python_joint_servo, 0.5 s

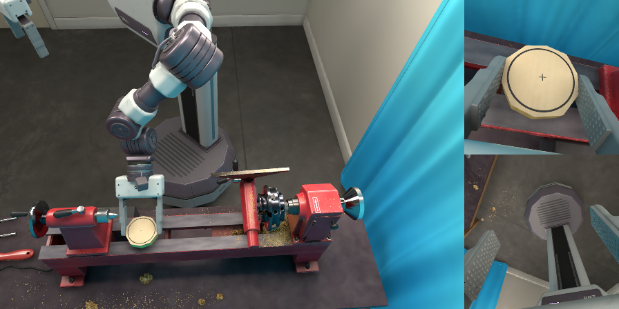R joints 141 2 -105 84 -84 51 168, 447 9 431, 0 0 -100, 0 -100 0, 104. L joints -55 134 22 114 -56 -47 15, 558 505 188, 59 57 -58, 70 -72 0, 75. Torso joints 687. Camera 654 859 987, -44 -35 -83, -66 75 3
right.servo_j([2.456, 0.031, -1.833, 1.470, -1.467, 0.898, 2.936])
right.gripper.move(0.104)
left.servo_j([-0.959, 2.343, 0.379, 1.987, -0.977, -0.823, 0.266])
left.gripper.move(0.075)
torso.move(0.687)

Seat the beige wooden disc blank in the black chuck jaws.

right.servo_j([2.455, 0.031, -1.834, 1.469, -1.467, 0.898, 2.934])
left.servo_j([-0.711, 2.273, 0.310, 2.038, -1.031, -0.651, -0.003])
left.gripper.move(0.060)
